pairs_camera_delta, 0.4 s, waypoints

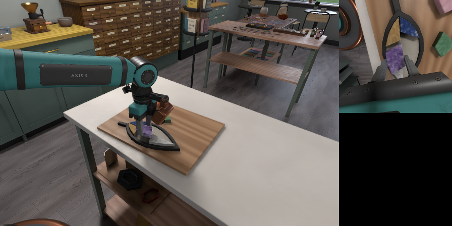R -93 56 809, -2 83 56, 46 -49 74, 46. Camera 1427, 2 -83 -56

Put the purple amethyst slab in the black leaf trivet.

position x=-6 y=+1 z=+0 rotation rx=-0.2 ry=+4.9 rz=+3.4 grip=-5
